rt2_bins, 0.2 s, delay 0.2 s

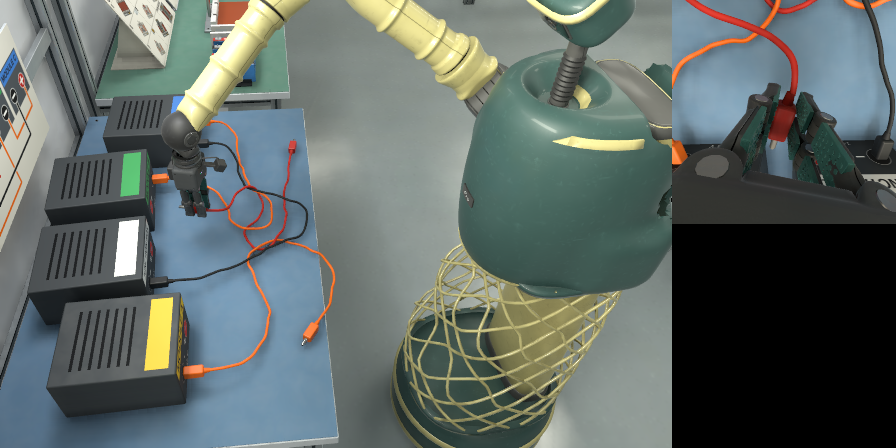R 832 -169 969, 0 0 -100, 31 95 0, 20. Camera 712 899 1978, -15 -68 -72, -98 19 2

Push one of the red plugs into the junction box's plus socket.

0 141 143 107 128 128 151 255
